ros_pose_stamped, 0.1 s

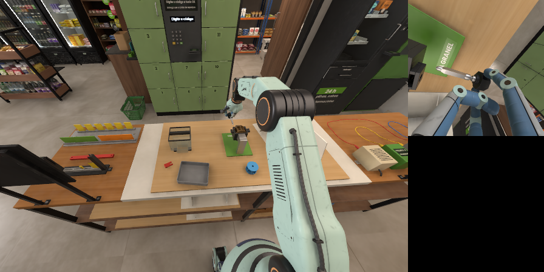R 715 -13 1004, 30 0 -95, 95 1 30, 39, tips 0 29 103, 24 12 153, -24 12 153. Base. Head -4 48. Camera 48 204 1559, 67 -4 -74, -7 -100 0
pose: {position: {x: 0.7153, y: -0.0132, z: 1.0040}, orientation: {x: 0.695, y: 0.702, z: 0.107, w: 0.109}}
gripper: {position: 0.0387}
thumb: {thumb_x: 0.0000, thumb_y: 0.0285, thumb_z: 0.1029}
index: {index_x: 0.0241, index_y: 0.0118, index_z: 0.1530}
middle: {middle_x: -0.0239, middle_y: 0.0120, middle_z: 0.1529}
base: {forward: 0.0000, left: 0.0000, turn_left: 0.000}
head: {pan: -0.067, tilt: 0.833}

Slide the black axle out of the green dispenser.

pose: {position: {x: 0.7137, y: 0.0393, z: 0.9802}, orientation: {x: 0.695, y: 0.702, z: 0.108, w: 0.111}}
gripper: {position: 0.0233}
thumb: {thumb_x: 0.0000, thumb_y: 0.0284, thumb_z: 0.1029}
index: {index_x: 0.0146, index_y: 0.0113, index_z: 0.1509}
middle: {middle_x: -0.0144, middle_y: 0.0114, middle_z: 0.1507}
base: {forward: 0.0000, left: 0.0001, turn_left: 0.000}
